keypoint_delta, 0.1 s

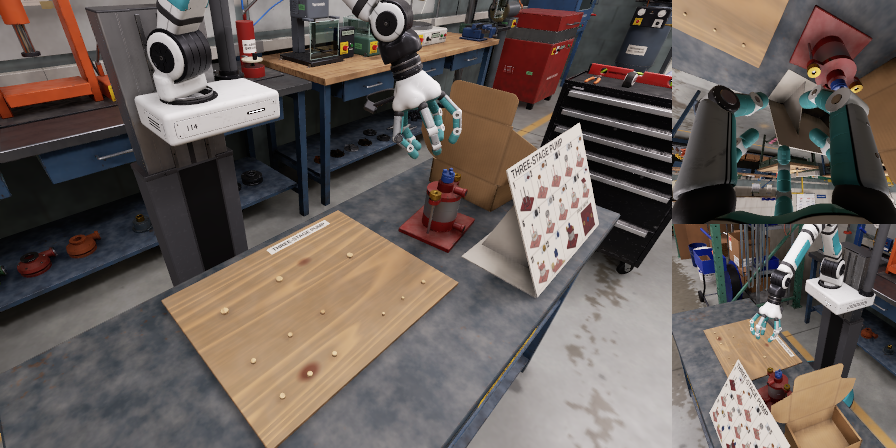R 209 313 734, 41 90 -16, 87 -34 36, 70, tips 0 -43 147, 40 -13 147, 25 35 147, -25 35 147, -41 -13 147. Base. Camera 609, 1 59 81, 100 -1 0

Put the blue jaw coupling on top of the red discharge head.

R487498493513494494503493492t500500500i499500500m499499500r500500500l501500500 B500500500
